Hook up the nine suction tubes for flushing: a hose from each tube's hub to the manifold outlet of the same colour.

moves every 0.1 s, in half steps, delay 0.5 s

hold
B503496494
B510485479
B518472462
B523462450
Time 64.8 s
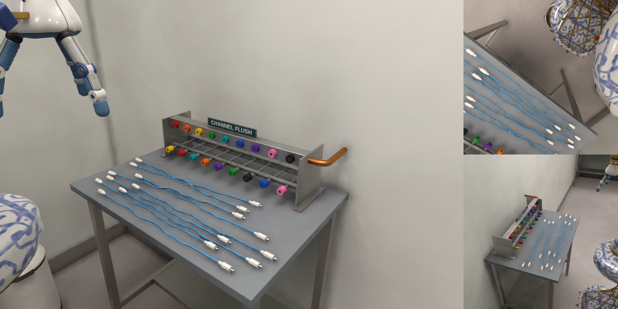C524 R435525366500600500411500546142t500418647i571541647m429541647e363478331

B525460447
B522466453
B515477468
hold
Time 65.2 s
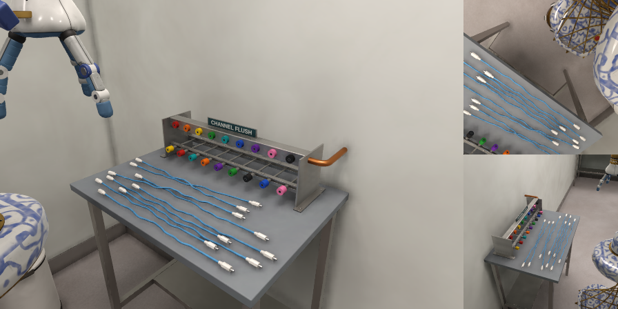C524 R439525363500600500413500549142t500418647i571541647m429541647e365478331

hold
hold
hold
hold
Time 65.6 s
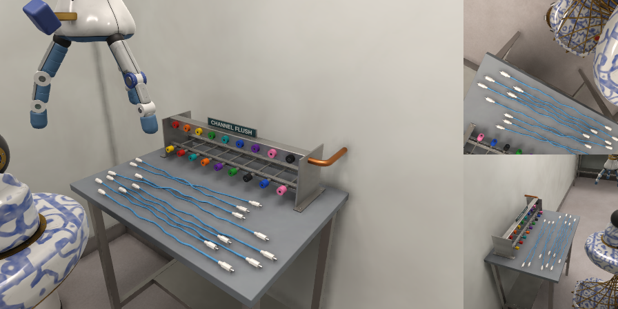C524 R459526351500600500421499561142t500418647i571541647m429541647e379478331

hold
hold
hold
hold
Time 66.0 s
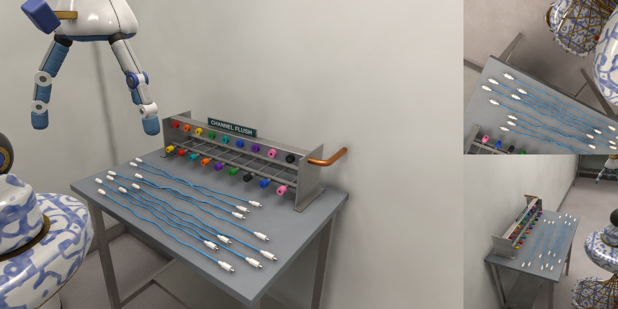C524 R459525350500600500422500562142t500418647i571541647m429541647e381478330

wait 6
R500500502
R497506514t500506500i495497500m505497500
R491514527t500512500i490494500m510494500
R485522542t500511500i490494500m510494500
R482528553500498500500t500509499i491495499m509495499
R480532563500496500500t500506500i491495500m509495500
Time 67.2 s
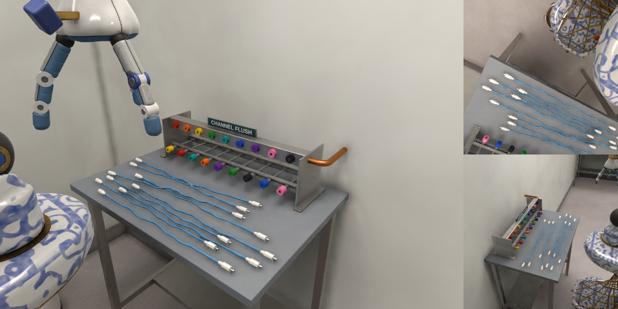C524 R459525350500600500422500562142t500418647i571541647m429541647e381478330

R479534569500496500500t500505500i490495500m510495500
R478536571502494500500t500506500i490494500m510494500
R478536571502492500500t500507500i490494500m510494500
R478534571502490500500t500508500i490494500m510494500
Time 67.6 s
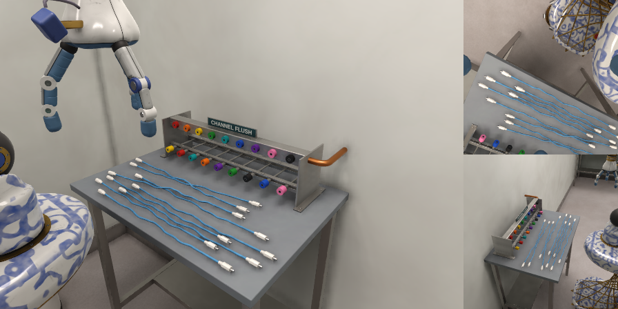C524 R457528356500600500422500562126t500429647i562535647m438535647e380477331

R478534571502490500500t500508500i490494499m510494499
R478536571502490500500t500508500i490494495m510494495
R479536569502490499500t500508500i490494491m510494491
R478536571502492499500t500509500i489494487m511494487
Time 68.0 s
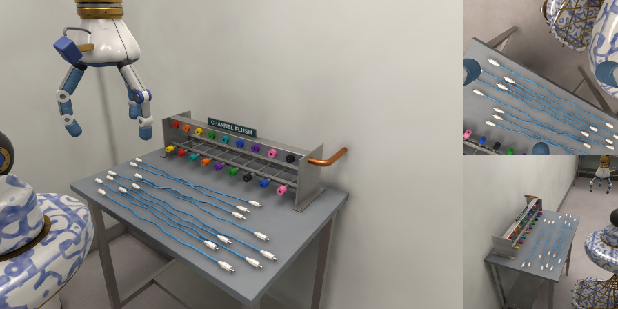C524 R453536370500600499420500559104t500436647i550529647m450529647e380476333

R478536571502492500500t500510496i490494490m510494490
R478536571502490500500t500512492i490495495m510495495
R480534571502490500500t500512488i491495498m509495498
R478534571502490500500t500512490i495497500m505497500
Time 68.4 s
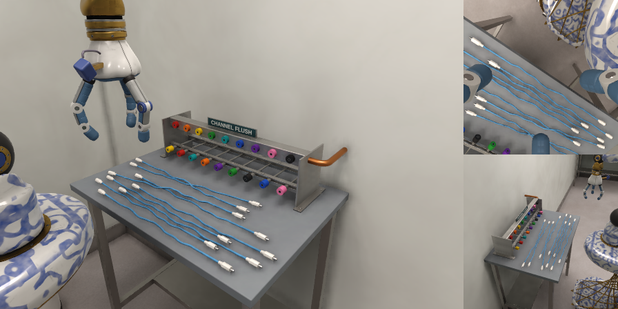C524 R448544385500600499415500553078t500446647i538522645m462522645e383474337

R478536571502490500500t500510494i497498500m503498500
R478536571502492500500t500507497
R478534571502492500500t500506499
R478534571502490499500t500505500
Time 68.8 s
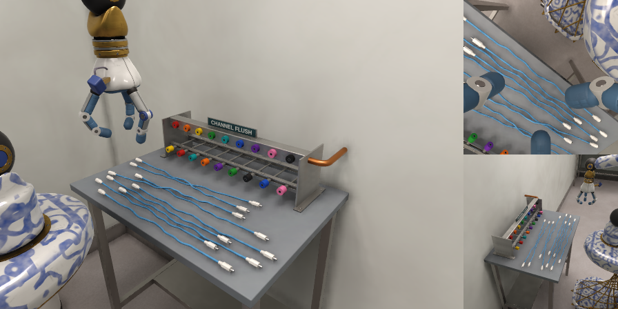C524 R443552401500600500412500548050t500459643i525515633m475515633e387471344

R480536571502490499500t500495501i497498498m503498498
R480536573502490500500t500502500i499500500m501500500
R478534573502490500500
R478534573502490500500
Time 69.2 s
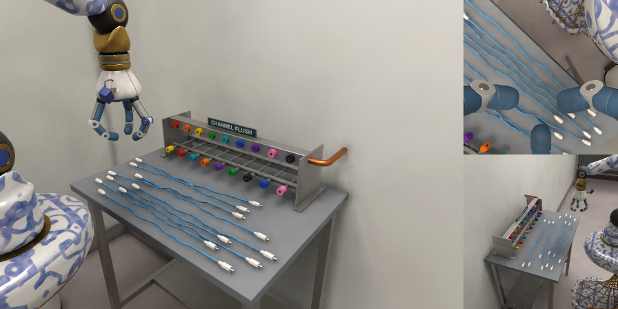C524 R438560416500600499409500542033t500473633i520511633m480511633e391468357

R478536571502490500500i501500500m499500500
R478536571502490500500
R478534571502492500500
R480534573502492499500
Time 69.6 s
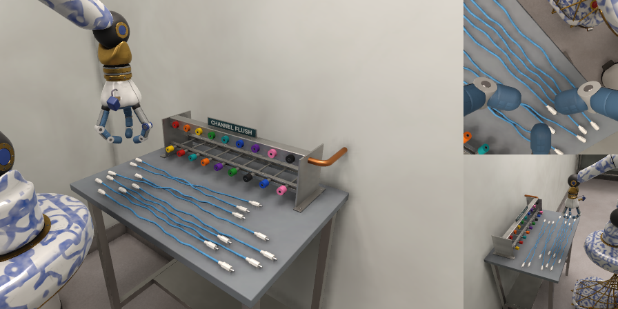C524 R433568431500600499406500535030t500473633i518510632m482510632e393466372

R480536573502490499500
R478536573502490500500
R478534571502490500500
R478534571502490500500e490530564
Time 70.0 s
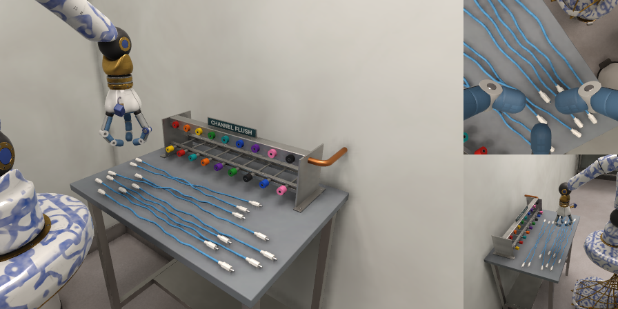C524 R428576446500600499404500528028t500478633i519511632m481511632e393468389

R478534573502490500500e488534563
R478536573502490500500
R480536571502492500500
R478536571502492500500
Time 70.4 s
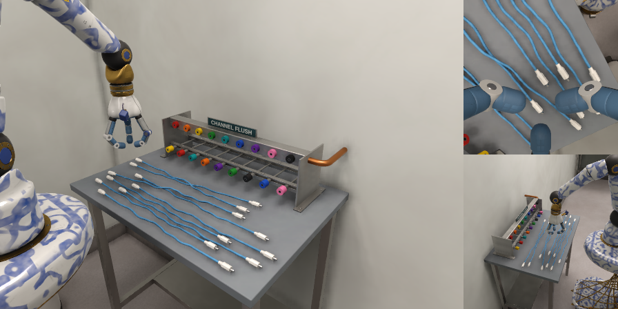C524 R423584462500600499402500522028t500478633i519511632m481511632e392473405

R478536571502490500500
R479536569502492499500
R481536569502494499500
R479536567
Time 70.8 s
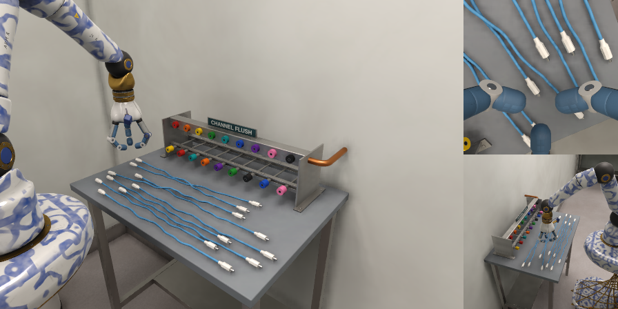C524 R418592477500600499401500515028t500478633i519511632m481511632e390480419

R481534559502498500500
R486528548
R489520534e492530523
R495510519
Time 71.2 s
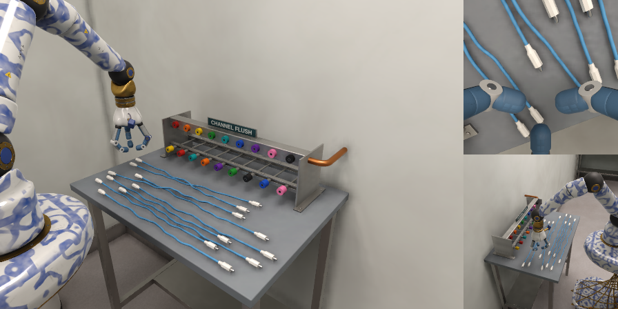C524 R414600492500600499400500509028t500478633i519511632m481511632e389490431

hold
hold
hold
R500520506
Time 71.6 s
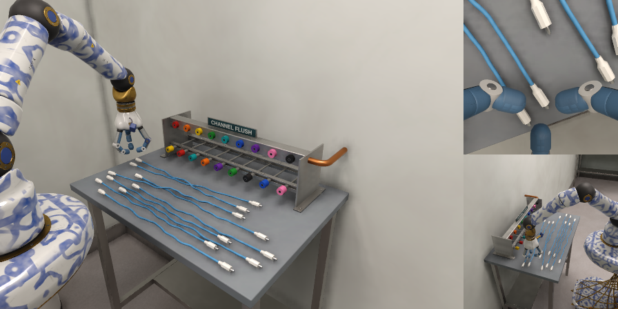C524 R410607505500600499400500507028t500478633i519511632m481511632e389501441

R503540513502500500500
R504548516
R503542513
R502524509
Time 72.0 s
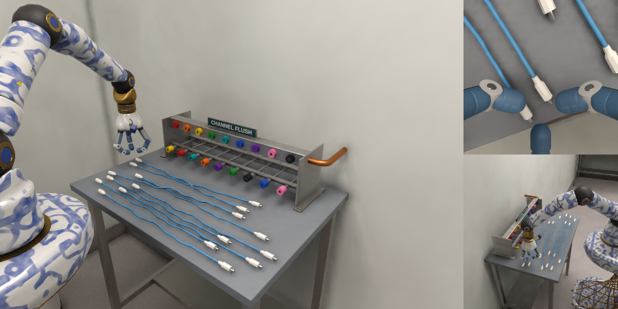C524 R409608508500600500400500507028t500478633i519511632m481511632e388503442

R501508502500502500500
hold
hold
R498512500
